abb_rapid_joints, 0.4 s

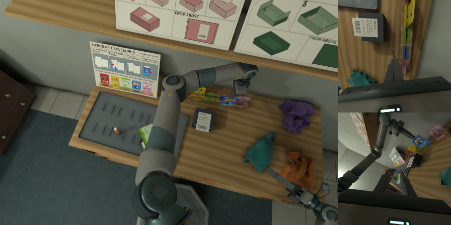R joints 36 30 -47 95 -56 62 -5, 523 29 261, -22 97 -10, 34 -2 -94, 40. L joints 64 46 -62 75 -106 91 -14, 688 402 177, 0 -7 -100, 61 79 -6, 0. Torso joints 820. Base. Camera 127 245 1131, 22 28 -93, 81 -59 1
T_ROB_R: MoveAbsJ [35.9,29.9,-46.7,94.6,-56.4,61.8,-5.4], vmax, fine, tool0;
T_ROB_R: g_MoveTo 39.7;
T_ROB_L: MoveAbsJ [64.1,46.1,-62.1,75.0,-105.7,91.5,-13.8], vmax, fine, tool0;
T_ROB_L: g_MoveTo 0.0;
Set_torso [819.6];
Set_base [0.0,0.0,0.0];

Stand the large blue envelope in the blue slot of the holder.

T_ROB_L: MoveAbsJ [67.0,41.6,-65.1,61.0,-109.2,89.4,-30.5], vmax, fine, tool0;
